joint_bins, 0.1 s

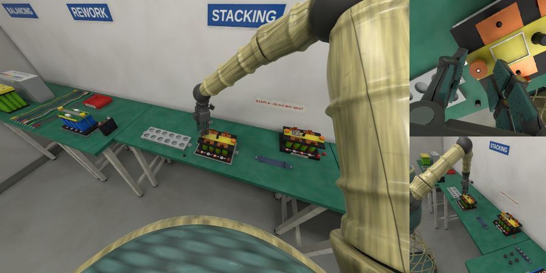R joints 129 -2 39 95 -39 -48 111, 714 124 113, 0 0 -100, -81 -58 0, 40. Torso joints 592. Camera 131 13 644, 70 12 -70, 17 -99 0

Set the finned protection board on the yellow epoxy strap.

129 128 127 124 132 124 130 90 128
